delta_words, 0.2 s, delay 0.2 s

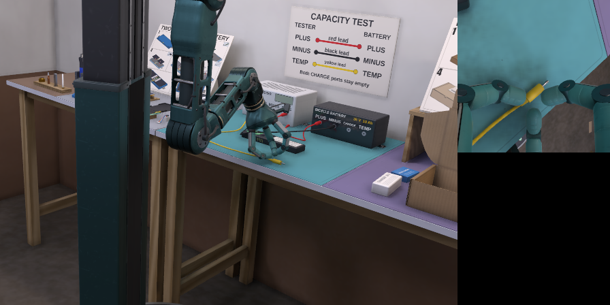R 169 493 1430, 42 85 -32, -17 -27 -95, 20, tips 0 -19 136, 16 9 135, -15 9 135. Base. Camera 512, 2 32 95, 100 -7 0

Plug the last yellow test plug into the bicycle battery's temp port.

R right 2 down 12 near 2 tipaway 0 close 3t500501500i500500500m501499501 B500500500
